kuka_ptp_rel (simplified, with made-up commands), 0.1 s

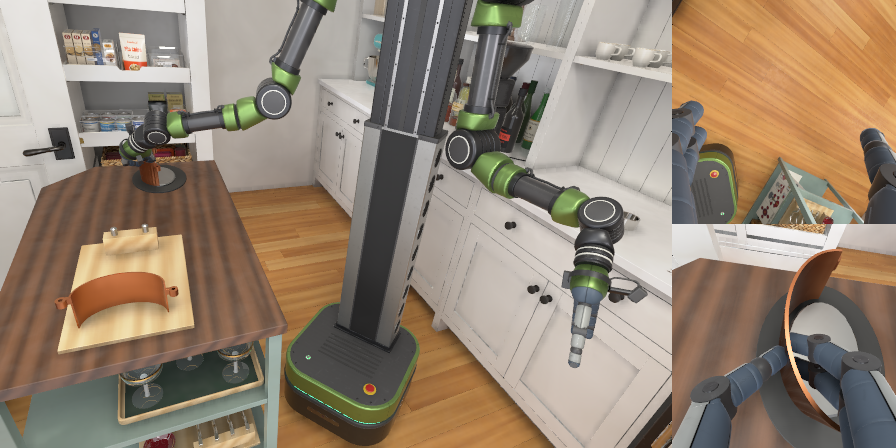R joints 53 14 65 -31 -34 154, 316 -746 76, -45 -57 -69, -86 48 17, 0, tips 0 -5 144, 12 9 146, -12 9 145. L joints 58 -1 94 49 -63 97, 409 567 109, 27 20 -94, 96 -18 24, 126, tips 0 75 145, 12 -74 147, -12 -74 147. Torso joints 840. Base. Camera 1120 371 629, -78 -37 -50, -47 87 10

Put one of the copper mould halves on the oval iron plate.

R: PTP_REL {A1 0.04, A2 0.02, A3 -0.23, A4 -0.13, A5 0.20, A6 0.14}
